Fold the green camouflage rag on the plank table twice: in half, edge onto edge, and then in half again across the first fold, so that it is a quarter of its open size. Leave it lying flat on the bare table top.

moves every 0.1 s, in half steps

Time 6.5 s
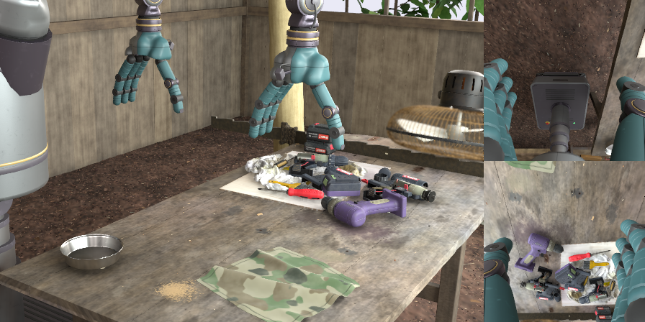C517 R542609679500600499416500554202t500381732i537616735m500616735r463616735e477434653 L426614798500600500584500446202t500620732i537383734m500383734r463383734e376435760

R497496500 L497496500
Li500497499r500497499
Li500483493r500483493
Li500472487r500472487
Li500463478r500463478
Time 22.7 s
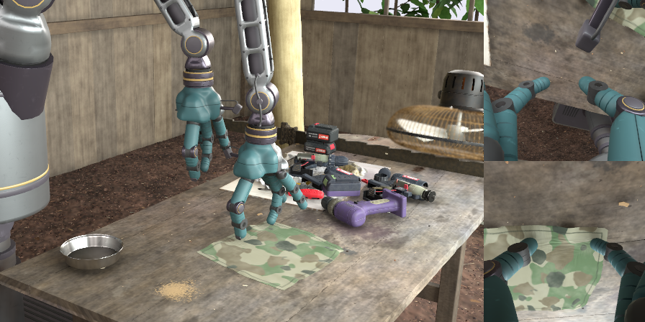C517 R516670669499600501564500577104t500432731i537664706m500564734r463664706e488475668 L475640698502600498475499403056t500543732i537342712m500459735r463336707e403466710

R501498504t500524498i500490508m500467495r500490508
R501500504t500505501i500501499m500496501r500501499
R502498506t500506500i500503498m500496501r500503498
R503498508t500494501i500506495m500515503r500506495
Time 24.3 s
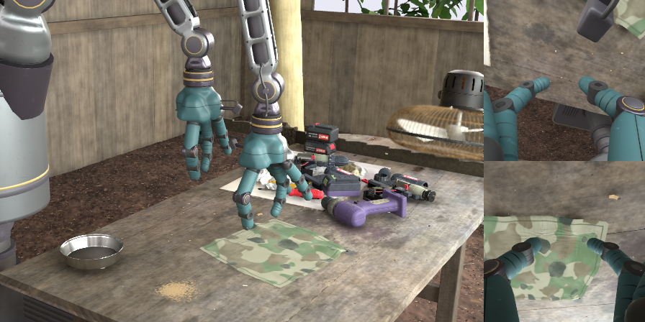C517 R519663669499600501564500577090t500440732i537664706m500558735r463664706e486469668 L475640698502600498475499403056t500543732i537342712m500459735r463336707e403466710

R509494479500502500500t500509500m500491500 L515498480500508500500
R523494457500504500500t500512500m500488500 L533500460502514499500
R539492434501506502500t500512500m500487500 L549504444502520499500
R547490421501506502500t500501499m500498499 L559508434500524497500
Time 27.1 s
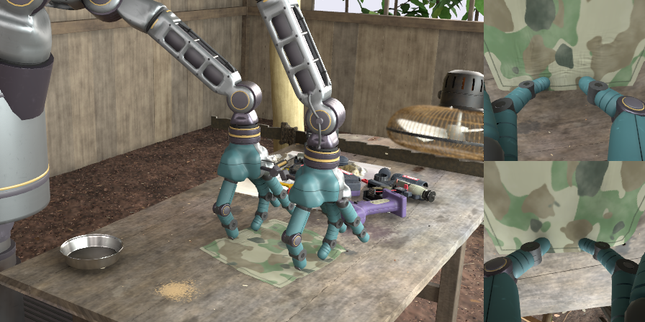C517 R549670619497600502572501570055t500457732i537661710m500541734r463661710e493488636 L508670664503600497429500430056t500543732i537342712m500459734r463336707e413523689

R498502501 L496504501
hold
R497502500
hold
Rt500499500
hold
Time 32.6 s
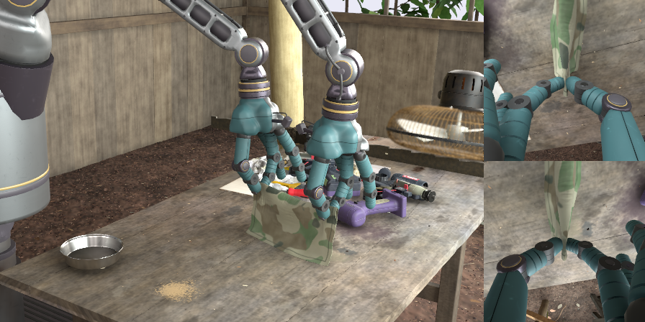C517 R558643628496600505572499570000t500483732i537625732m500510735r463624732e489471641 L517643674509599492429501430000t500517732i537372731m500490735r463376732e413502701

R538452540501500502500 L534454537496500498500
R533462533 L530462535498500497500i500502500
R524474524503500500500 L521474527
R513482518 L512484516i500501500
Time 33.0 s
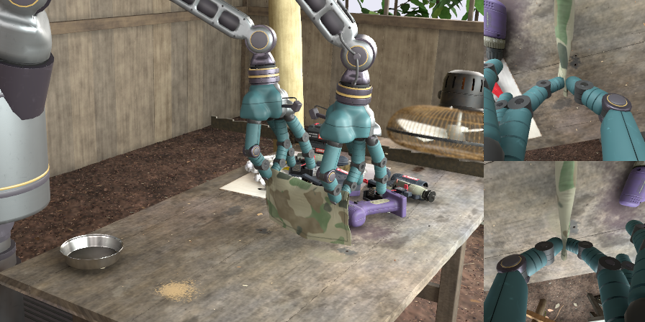C517 R566635636495600506572500570000t500483732i537624732m500510735r463624732e489471645 L524635681510599489428500430000t500517732i537375732m500490735r463376732e413504705

R505490507 L503492505
hold
R497496500 L496494501
hold
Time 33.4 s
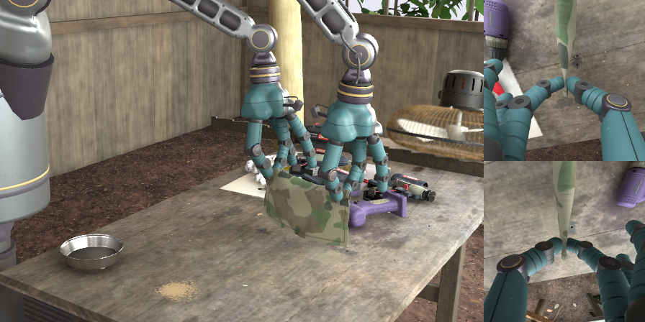C517 R567634637495600506572499570000t500483732i537624732m500510735r463624732e489471645 L525634682510599490429500430000t500517732i537375732m500490735r463376732e413505704

hold
hold
hold
L495494496
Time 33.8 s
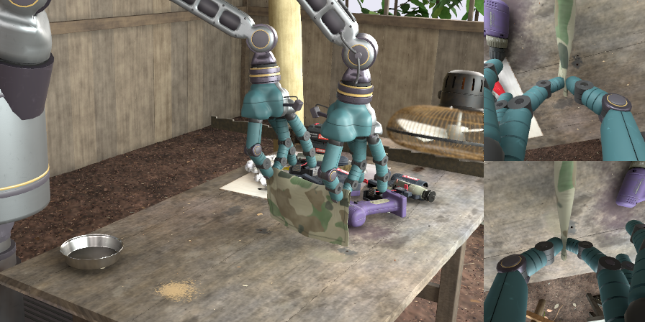C517 R567634637495600506572499570000t500483732i537624732m500510735r463624732e489471645 L525634682511599490429500430000t500517732i537375732m500490735r463376732e413504705

R496494498
R496494498 L496496498
hold
hold
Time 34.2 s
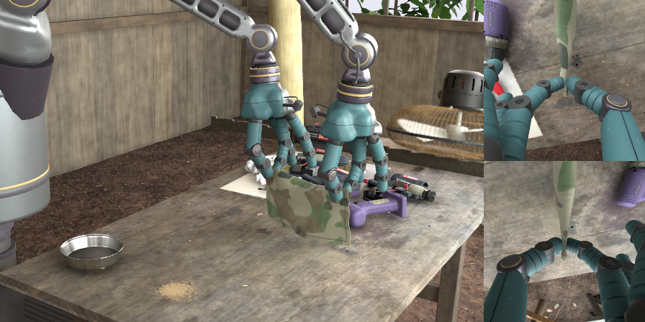C517 R567634637495600506572499570000t500483732i537624732m500510735r463624732e488471645 L525634682511599490429500430000t500517732i537375732m500490735r463376732e413504704

hold
hold
hold
hold
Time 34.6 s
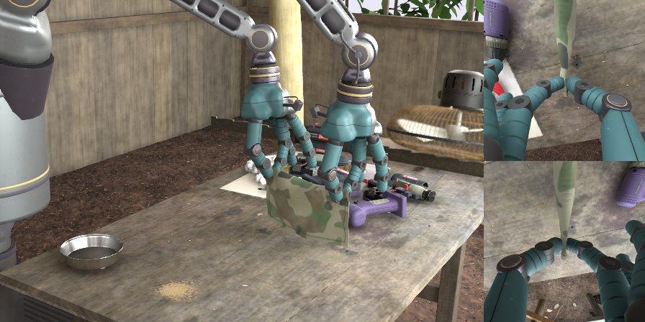C517 R567634637495600506572499570000t500483732i537624732m500510735r463624732e488471645 L525634682511599490429500430000t500517732i537375732m500490735r463376732e413504704

hold
hold
hold
hold
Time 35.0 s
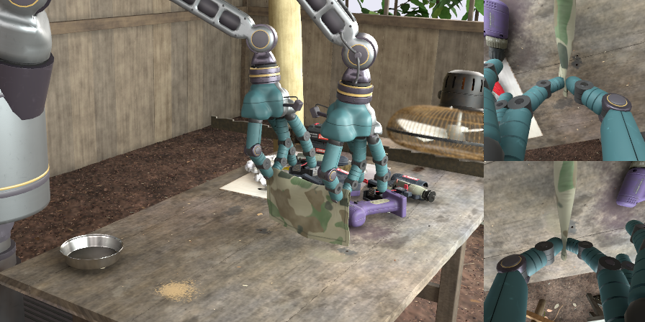C517 R567634637495600506572499570000t500483732i537624732m500510735r463624732e488471645 L525634682511599490429500430000t500517732i537375732m500490735r463376732e413504704

hold
hold
hold
hold
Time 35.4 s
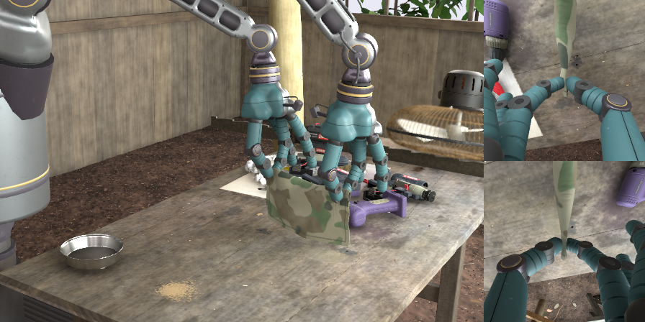C517 R567634637495600506572499570000t500483732i537624732m500510735r463624732e488471645 L525634682511599490429500430000t500517732i537375732m500490735r463376732e413504704

hold
hold
hold
hold
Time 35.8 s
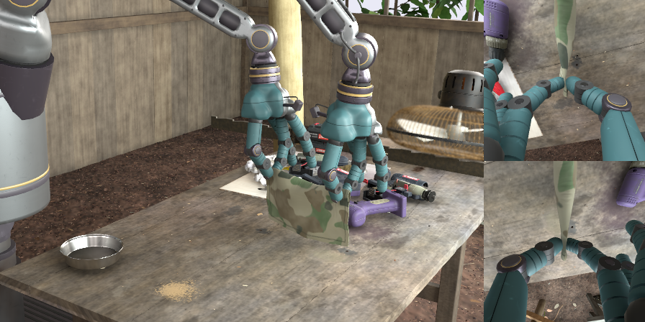C517 R567634637495600506572499570000t500483732i537624732m500510735r463624732e488471645 L525634682511599490429500430000t500517732i537375732m500490735r463376732e413504704

hold
hold
hold
hold
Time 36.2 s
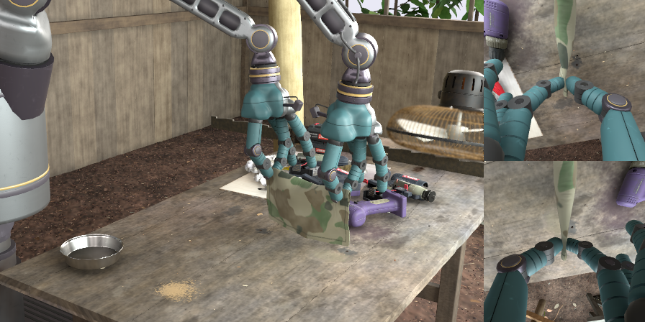C517 R567634637495600506572499570000t500483732i537624732m500510735r463624732e488471645 L525634682511599490429500430000t500517732i537375732m500490735r463376732e413504704

hold
hold
hold
hold
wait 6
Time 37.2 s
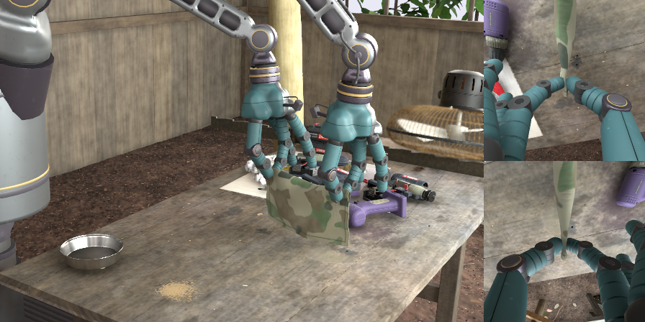C517 R567634637495600506572499570000t500483732i537624732m500510735r463624732e488471645 L525634682511599490429500430000t500517732i537375732m500490735r463376732e413504704

R488496489502500499500 L486496490
R477500477503500498500 L475498478502500496500
R464506462504500495500 L462506463504500495500
R453514455504500495500 L451514454505500497500
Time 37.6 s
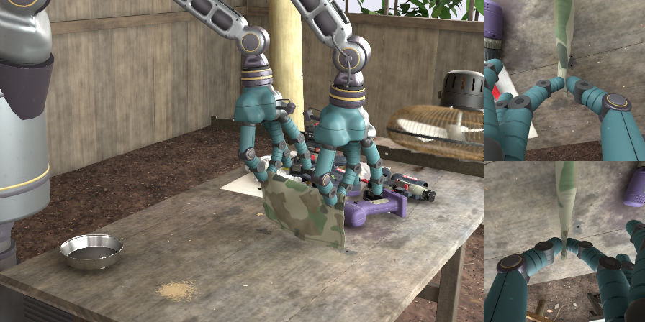C517 R563635632497600508571497570000t500483732i537624732m500510735r463624732e487468641 L521635678513599491429503430000t500517732i537375732m500490735r463376732e412496704

R448524451505500497500e497500458 L448524451505500497500
R452530453505500497500e502510457 L451530454505500497500
R456536455505500497500e503518456 L453536457503500498500
R458538458505500497500 L456540458503500498500
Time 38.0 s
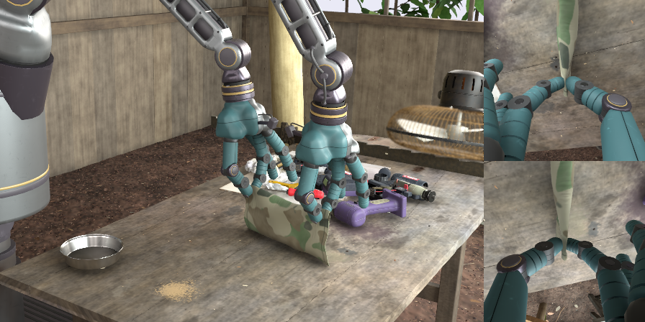C517 R552644622500599511571492570000t500483732i537624732m500510735r463624732e486467632 L510644667516599495429508430000t500517732i537375732m500490735r463376732e411489697

R457542459503502498500 L458542461503500498500
R458542461502502496500 L458542461503500498500
R461544462502500496500 L460546464503500498500
R461546462503500498500 L459548463502500496500
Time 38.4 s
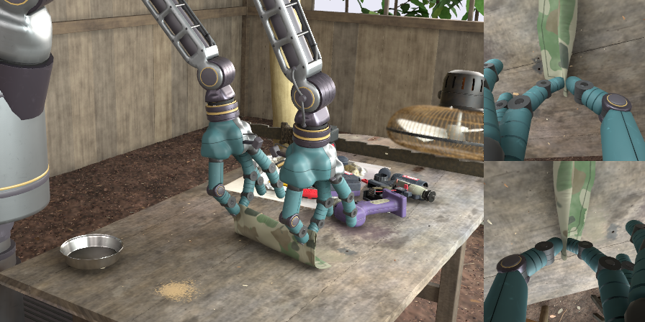C517 R543654614502599513571489570000t500483732i537624732m500510735r463624732e486471621 L502654659518598497430511430000t500517732i537375732m500490735r463376732e410489687

R461546462505500497500 L459548463502500496500
R459544463 L460544464503500498500
R462538463502500496500 L462538463503500498500
R467532470502502496500 L464534466503500498500e496524456
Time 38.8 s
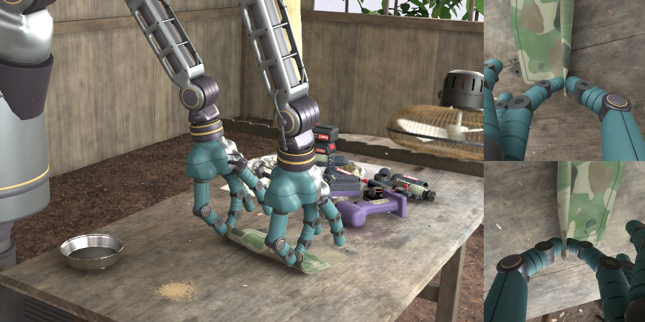C517 R536664606504599515571486569000t500483732i537624732m500510735r463624732e485477610 L494665651520598499430514430000t500517732i537375732m500490735r463376732e409492677

R473522475502502496500 L473524475
R481510484 L482512485502500499500
R491502491502500499500 L491502494
hold
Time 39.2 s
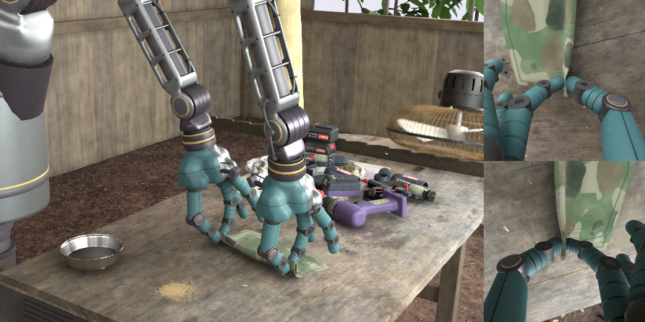C517 R532667603506598517571484569000t500483732i537624732m500510735r463624732e483479603 L491668649521598500430515430000t500517732i537375732m500490735r463376732e408493671

L497496500
hold
hold
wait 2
R500496503 L500496503
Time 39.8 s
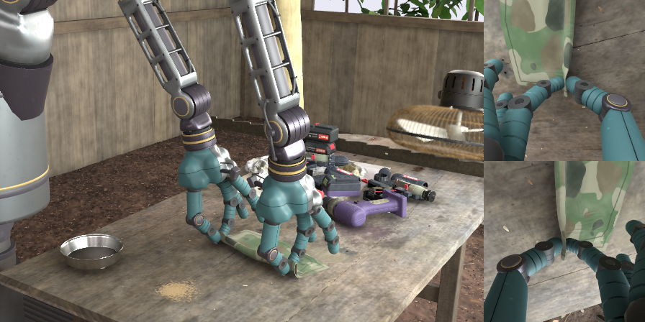C517 R533667603506598517571484569000t500483732i537624732m500510735r463624732e483479603 L491668648521598500430515430000t500517732i537375732m500490735r463376732e409493671

hold
hold
hold
Rt500524488i500504498m500463479r500504498 Lt500476488i500497498m500538478r500496498
Rt500505495i500518491m500489491r500519490 Lt500496495i500481490m500512491r500481490
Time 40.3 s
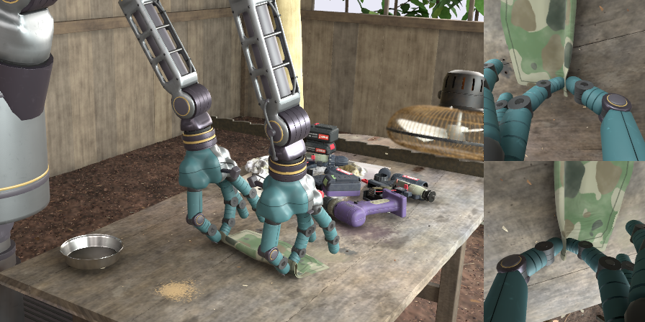C517 R533667603506598517571484569000t500483732i537625732m500510735r463625732e483479603 L491668649521598500430515430000t500517732i537375732m500490735r463375732e409493672

Rt500482500i500529483m500520499r500528484 Lt500518499i500469482m500481498r500478488
Rt500474500i500527483m500531500r500532479 Lt500526500i500472483m500469500r500472482
Rt500471502i500521485m500534503r500523483 Lt500529502i500479485m500464502r500477483
Rt500484501i500514489m500518502r500514489 Lt500516501i500488490m500480501r500482486
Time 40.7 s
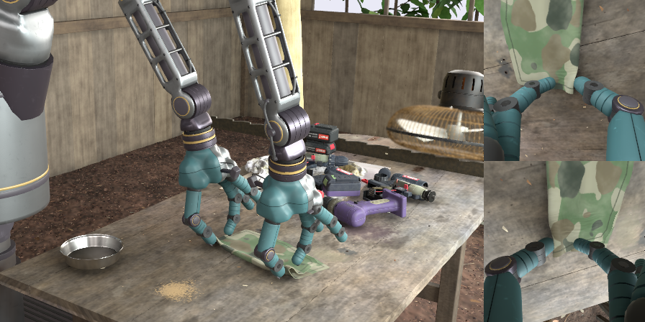C517 R533667603506598517571484569036t500466731i537653716m500530734r463655714e483479603 L491668649521598500430515430035t500533731i537345715m500470734r463349717e409493672

Rt500494500m500505500r500506495 Lm500495500
hold
Lt500499500
Ri500501499 Le504512509
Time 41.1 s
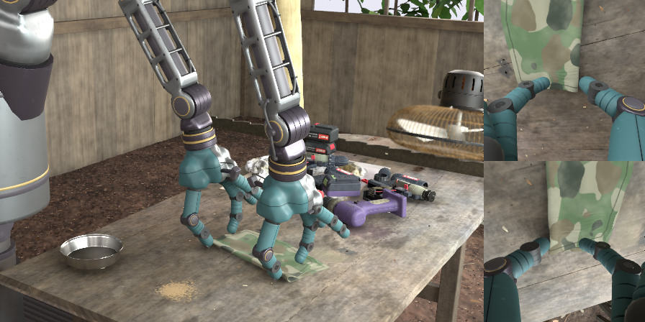C517 R533667603506598517571484569057t500456732i537663707m500541734r463664707e483479603 L491668649521598500430515430057t500544732i537336707m500459734r463336707e409493672

Le505512518
Le507514520
R497496500
R496494498 L496496498
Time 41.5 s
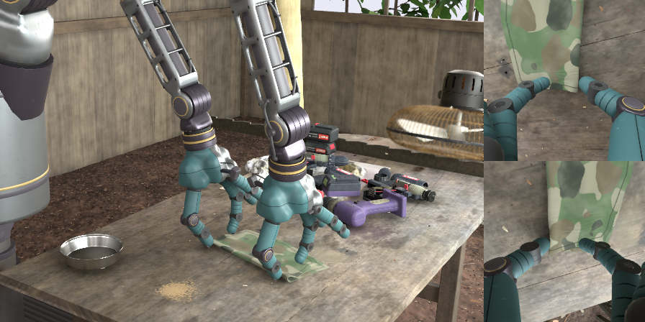C517 R533667603506598517571484569056t500456732i537664706m500541734r463664707e483479603 L491668649521598500430515430056t500543732i537336707m500459734r463336707e409494675

R491494494 L493494493
R489494491 L488494489
R484492484 L484494487
R480490482 L480492482
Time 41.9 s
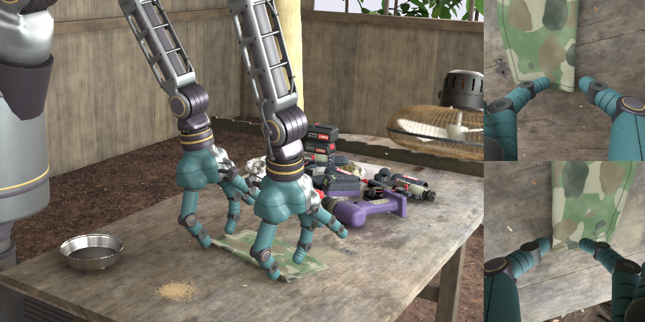C517 R531667601506598517571484569056t500456732i537664706m500541734r463664707e482478601 L489667647521598500430515430056t500543732i537336707m500459734r463336707e409492673

R476490480 L478490479
R475490478 L477490477
R479478481 L476476487
R484460492 L480454497
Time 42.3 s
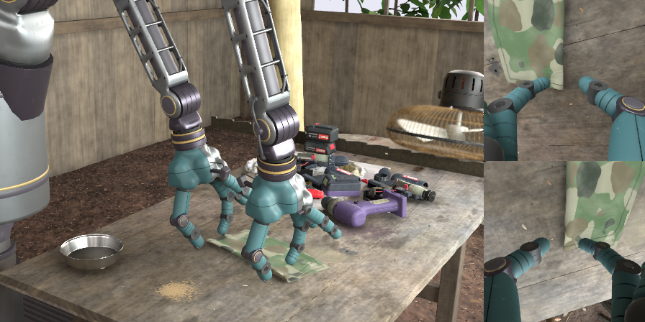C517 R526665597506598517571484569056t500456732i537664706m500541734r463664707e479475597 L485665643521598500430515430056t500543732i537336707m500459734r463336707e407488668

R490452502500508503500 L484442512498498501500
R490458507499520506500 L482448523500494503500
R494470512497528507500 L484458529498490504500
R493476515497532507500 L485460530497488507500
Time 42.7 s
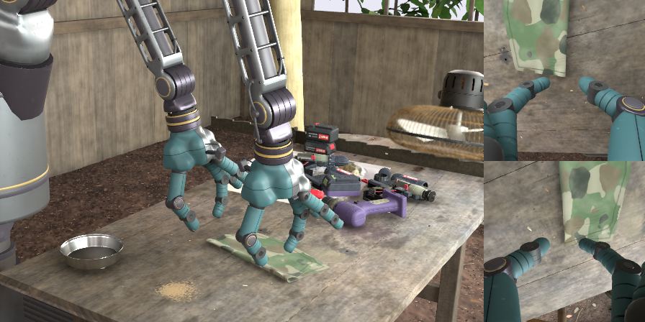C517 R525657598506599515578486561056t500456732i537664706m500541734r463664707e478468602 L482655646522598500432515428056t500543732i537336707m500459734r463336707e404477671

R495478518497534507500 L484462536497488507500
R494480519499534508500 L482464540499488506500
R493484522497532507500 L482466544498488504500
R496484522499532506500 L480466548498490504500
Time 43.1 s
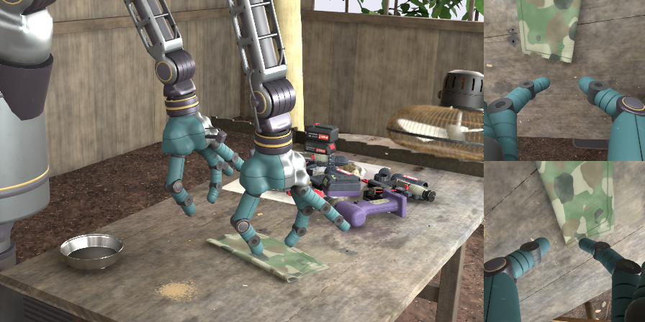C517 R524653602505599512593491536056t500456732i537664706m500541734r463664707e480463610 L478647655518598500440511421056t500543732i537336707m500459734r463336707e403469678

R496486525499532506500 L481466553498490504500
R496488525496532505500 L481468557499488506500
R495492531496532505500e517502562 L479472561499488506500
R495492531496532505500 L479472564499488506500
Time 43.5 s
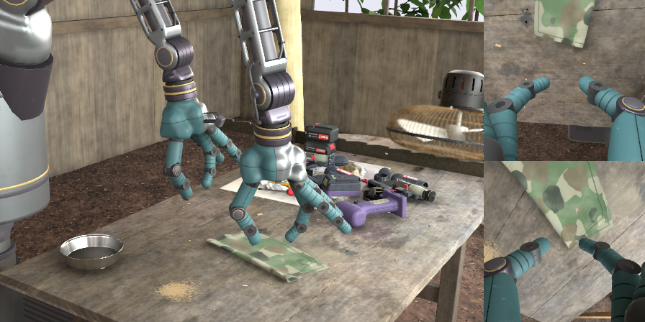C517 R524651607504599510599494514056t500456732i537664706m500541734r463664707e481461621 L475642666516599499446509416056t500543732i537336707m500459734r463336707e401462687

R495494531496532505500 L476474566499488506500
R496496532498532504500 L477474568501488504500
R495498535498532504500 L476478571501488504500
R495500535498534504500 L475478572499488506500
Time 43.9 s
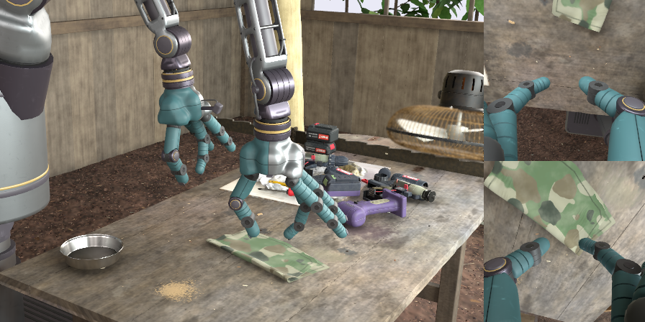C517 R523651615503600507599498485056t500456732i537664706m500541734r463664707e483461632 L470636682513599500454506411056t500543732i537336707m500459734r463336707e399456697

R495502538497534502500 L474482574499488506500
R494502536497532502500 L472484578499490506500
R494504536497532502500 L472486578500490503500e491494560
R495504538497532502500 L472488578500488503500
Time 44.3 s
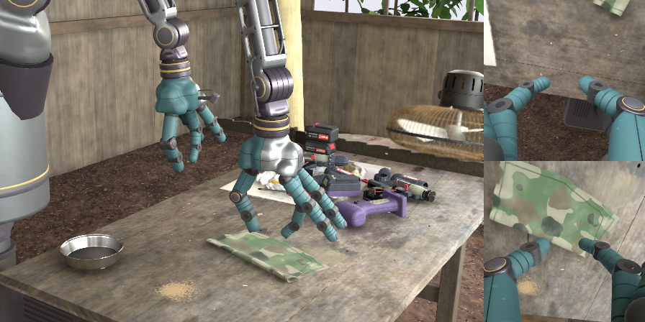C517 R523652623502600504591500460056t500456732i537664706m500541734r463664707e485462643 L464633699511599500462504408056t500543732i537336707m500459734r463336707e396452710

R493508539497532502500 L471492577501488504500
R492510537497532502500 L470494580501488504500
R493510535497530502500 L471498574501488504500
R493508532496528501500 L475500569500490503500
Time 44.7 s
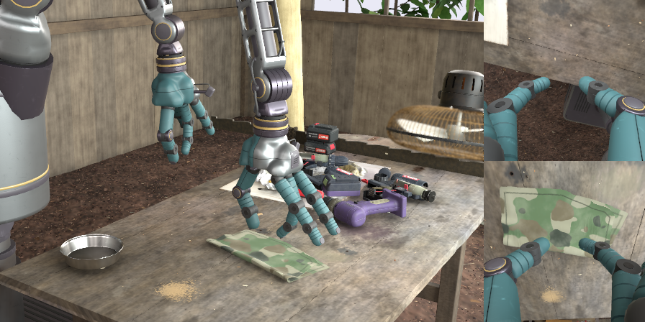C517 R521655631501600501578500438056t500456732i537664706m500541734r463664707e486465656 L458633716508600500470503405056t500543732i537336707m500459734r463336707e393450721

R496506525497520500500 L481500553500492503500
R494504516498512501500 L485500535500494503500
R499500506500506500500 L492498516
hold
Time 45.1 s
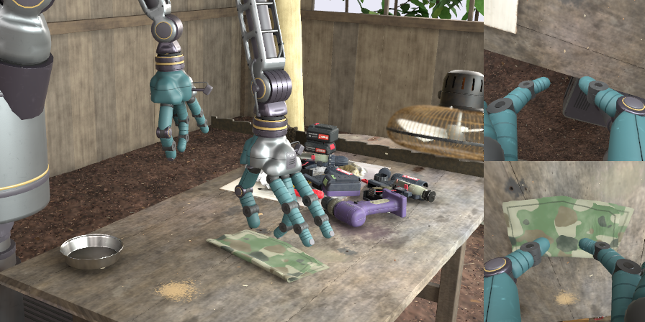C517 R521657635500600499570499429056t500456732i537664706m500541734r463664707e486467662 L456634725507600499474501403056t500543732i537336707m500459734r463336707e392451728

R497496500 L497496500503500500500
hold
hold
hold
hold
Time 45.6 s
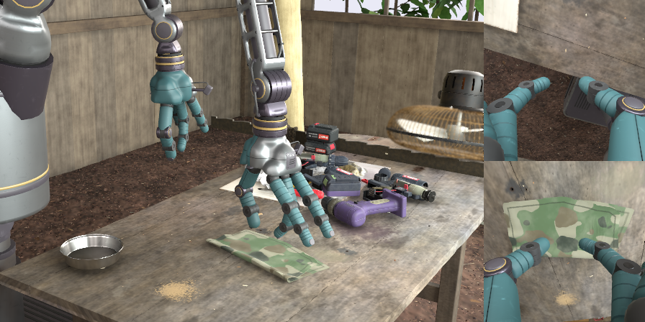C517 R521657635500600500571499429056t500456732i537664706m500541734r463664707e486467662 L456634725506600500475502403056t500543732i537336707m500459734r463336707e392451727

L498498497
R498496497
hold
R497496500
hold
R499498498
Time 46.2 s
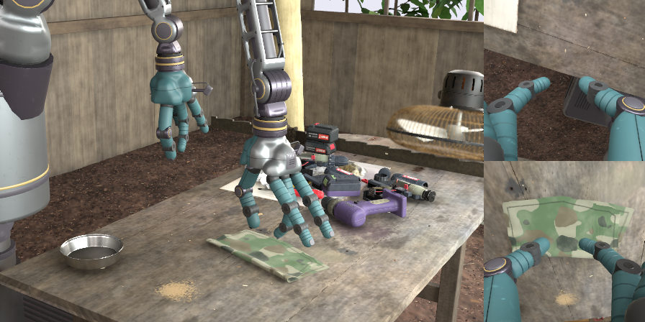C517 R521657635500600500571500429056t500456732i537664706m500541734r463664707e486467662 L456634725506600500474502403056t500543732i537336707m500459734r463336707e392451727

R503508493500504500500 L497496500
R505520489500506500500
R508530487500506500500
R511532488499506498500
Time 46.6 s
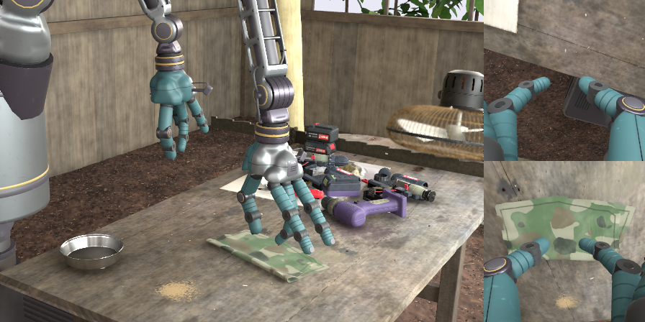C517 R523661633500600500568500427056t500456732i537664706m500541734r463664707e488472661 L456634725507600500474502403056t500543732i537336707m500459734r463336707e392451727

R506532491499508498500
R504528495500508497500
R499522496
R500512497500502497500
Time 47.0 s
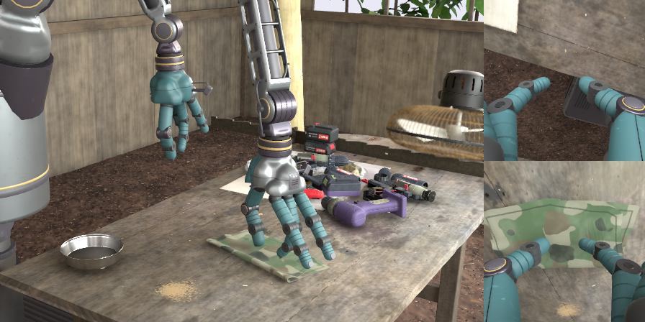C517 R524668631500600499564500424056t500456732i537664706m500541734r463664707e490478660 L456634725507600500474502403056t500543732i537336707m500459734r463336707e392450727

R498506501
R497502500
R496500498
R496502498
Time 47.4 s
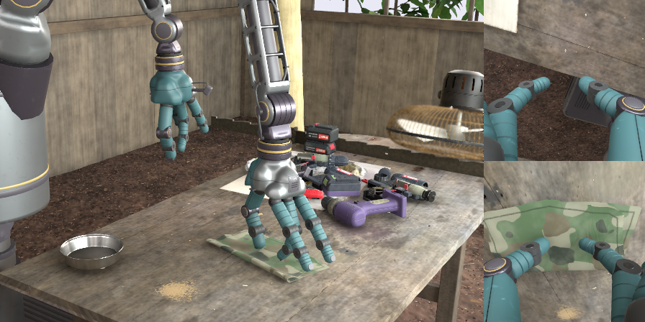C517 R524670632500600500564499423056t500457731i537664706m500541734r463664707e490479659 L455634725506600500474502403056t500543732i537336707m500459734r463336707e392451727

hold
hold
R497500500t500502500i500498502m500496499r500498501
Rt500505499i500491507m500492498r500492507
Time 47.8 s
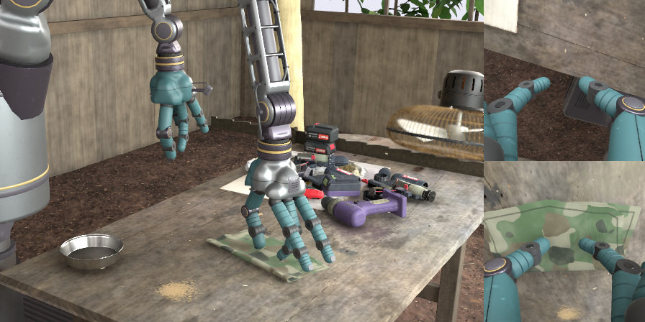C517 R524670632500600500564500423054t500457731i537663707m500539734r463662708e490479658 L455634725506600500474502403056t500543732i537336707m500459734r463336707e392451727

Rt500507498i500490508m500488497r500490508
Rt500506499i500490508m500492499r500490508
Ri500490507m500498500r500490508
Rt500501501i500490507m500502502r500490507
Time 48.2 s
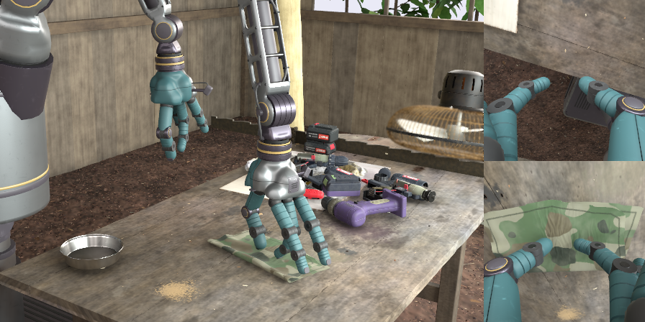C517 R524670632500600500564500423040t500462730i537650717m500531732r463651717e490479659 L456634725506600500474502403056t500543732i537336707m500459734r463336707e392451727

R499500498i500489507r500489507
Rm500503501r500494504
Ri500500501r500501500
Rt500500501i500506496m500502501r500506496
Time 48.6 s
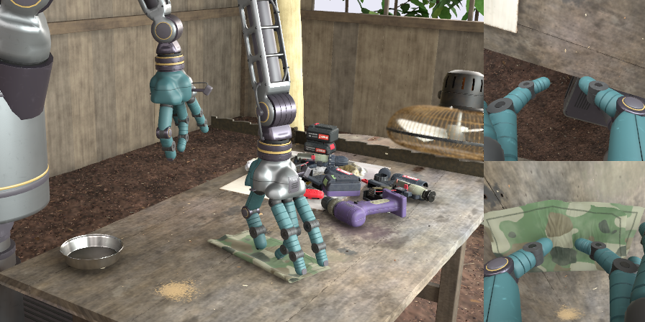C517 R524670632500600500564500423043t500462731i537644722m500533733r463645722e491479659 L455634725506600500474502403056t500543732i537336707m500459734r463336707e392451727

Ri500509494m500502501r500508495
Ri500508494r500508494
Ri500508495r500507495
Ri500506496r500505496
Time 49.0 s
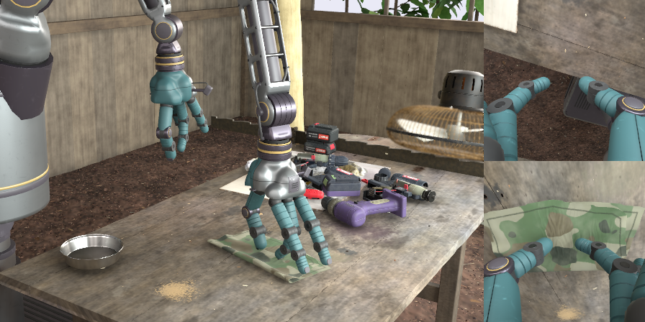C517 R524670632500600500564500423043t500462731i537655714m500533734r463654715e491479659 L455634725506600500474502403056t500543732i537336707m500459734r463336707e392451727

R496500498i500504497r500504497
R496494498t500497501i500503497m500504501r500505496
R499488498t500494501i500506494m500507501r500507494
R499482498t500493500i500507494m500508500r500507494
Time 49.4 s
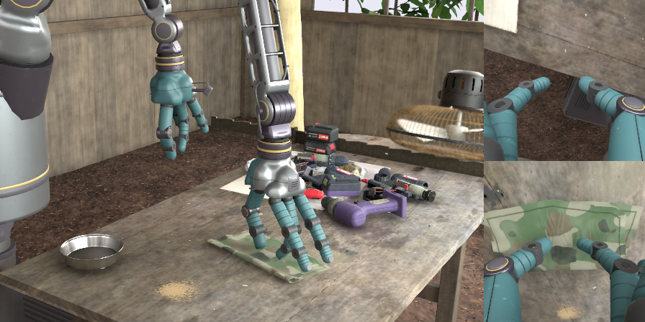C517 R524669631501600500564499423051t500459732i537660710m500538735r463660710e490478659 L456634725506600500474502403056t500543732i537336707m500459734r463336707e392451727

R497480500m500506500
R497486500t500497500
hold
hold
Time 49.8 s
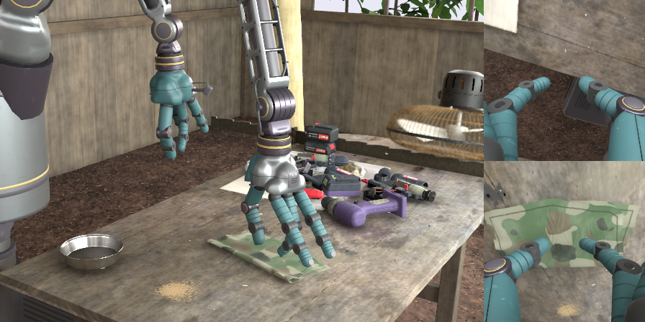C517 R524667631501600500564499423059t500455732i537664707m500542734r463664707e490477659 L455634725506600500474502403056t500543732i537336707m500459734r463336707e392451727

hold
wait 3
R497498500
R499504498500502500500
R499510498
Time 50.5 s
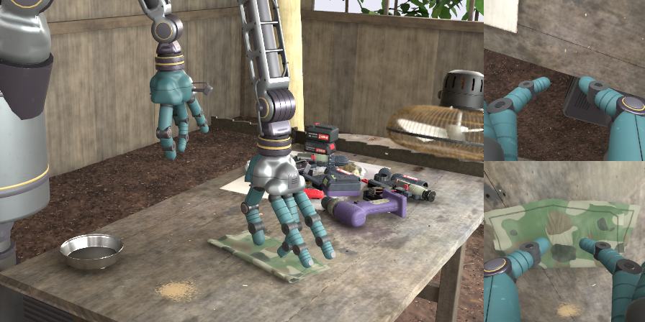C517 R524667631501600499564499423059t500455732i537664707m500542734r463664707e490477659 L455634725506600500474502403056t500543732i537336707m500459734r463336707e392451727

R499508498
R497504500
hold
R497500500
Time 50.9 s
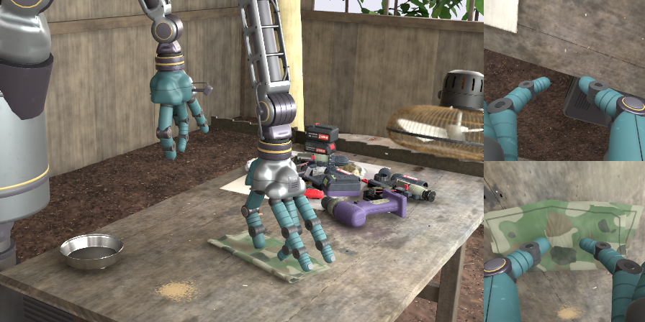C517 R524669631500600500564499423059t500455732i537664707m500542734r463664707e490479659 L455634725506600500474502403056t500543732i537336707m500459734r463336707e392451727

R497502500t500499500
hold
hold
hold
Rm500501500
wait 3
Rt500498501m500501501
hold
hold
R497502500
Rt500500501m500500501
Rt500505500m500495500
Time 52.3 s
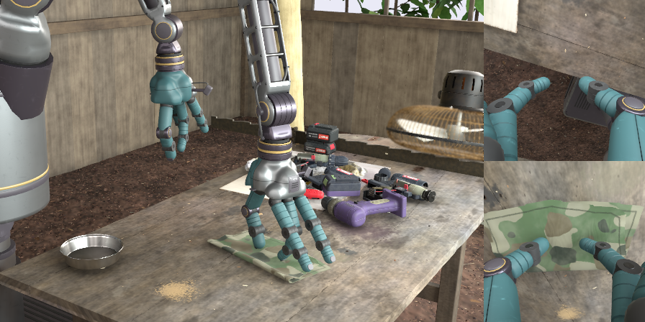C517 R524670631500600500564500423059t500455732i537664707m500542735r463664707e490479659 L455634725506600500474502403056t500543732i537336707m500459734r463336707e392451727

hold
R497500500t500506500m500494500
R496500498t500505500m500495500
Rt500505500m500495500
